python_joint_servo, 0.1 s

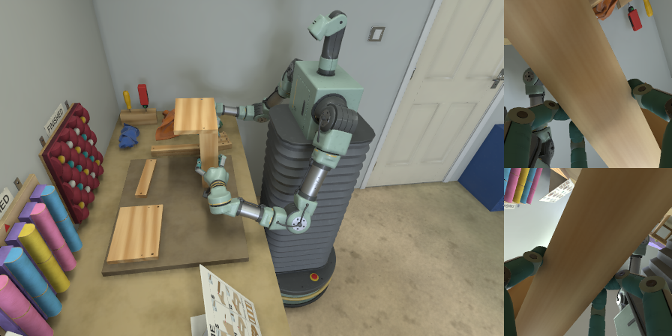R joints 16 31 -4 87 -92 103 -21, 448 -169 167, 4 100 0, -100 4 0, 53, tips 0 -57 146, 9 21 140, -9 21 140. L joints 17 20 -11 96 -97 90 -9, 448 52 171, 4 -100 1, 100 4 1, 55, tips 0 56 146, 11 -23 141, -11 -22 140. Torso joints 427. Base. Camera 490 1002 900, -16 -76 -63, -99 16 6
right.servo_j([0.286, 0.534, -0.075, 1.523, -1.607, 1.804, -0.360])
right.gripper.move(0.053)
right.move_thumb(0.000, -0.057, 0.146)
right.move_index(0.009, 0.021, 0.140)
right.move_middle(-0.009, 0.021, 0.140)
left.servo_j([0.291, 0.351, -0.187, 1.673, -1.699, 1.578, -0.152])
left.gripper.move(0.055)
left.move_thumb(0.000, 0.056, 0.146)
left.move_index(0.011, -0.023, 0.141)
left.move_middle(-0.011, -0.022, 0.140)
torso.move(0.427)
base.move(0.000, 0.000, 0.000)

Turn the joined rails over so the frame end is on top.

right.servo_j([0.283, 0.532, -0.068, 1.531, -1.606, 1.796, -0.353])
right.gripper.move(0.037)
right.move_thumb(0.000, -0.014, 0.136)
right.move_index(0.019, -0.008, 0.138)
right.move_middle(-0.013, -0.008, 0.134)
left.servo_j([0.291, 0.355, -0.183, 1.682, -1.698, 1.578, -0.143])
left.gripper.move(0.040)
left.move_thumb(0.000, 0.014, 0.135)
left.move_index(0.001, 0.000, 0.131)
left.move_middle(-0.002, 0.000, 0.131)
